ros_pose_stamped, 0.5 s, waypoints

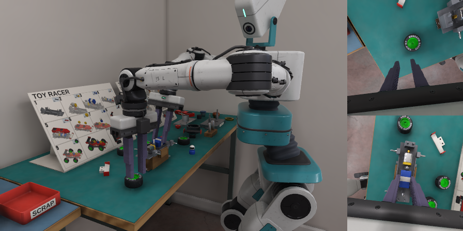R 421 182 92, 13 22 -97, 97 -25 7, 29. L 421 430 74, 1 0 -100, -50 -87 0, 32. Base. Camera 173 1067 392, 21 -95 -22, -98 -22 1
right_pose: {position: {x: 0.4214, y: 0.1822, z: 0.0921}, orientation: {x: -0.781, y: -0.610, z: -0.121, w: 0.047}}
right_gripper: {position: 0.0289}
left_pose: {position: {x: 0.4210, y: 0.4304, z: 0.0737}, orientation: {x: -0.966, y: 0.257, z: -0.003, w: 0.001}}
left_gripper: {position: 0.0320}
base: {forward: 0.0000, left: 0.0000, turn_left: 0.000}

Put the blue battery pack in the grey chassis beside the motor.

right_pose: {position: {x: 0.4217, y: 0.1809, z: 0.0795}, orientation: {x: -0.783, y: -0.604, z: -0.117, w: 0.089}}
right_gripper: {position: 0.0000}
left_pose: {position: {x: 0.4212, y: 0.4307, z: 0.0733}, orientation: {x: -0.966, y: 0.257, z: -0.003, w: 0.001}}
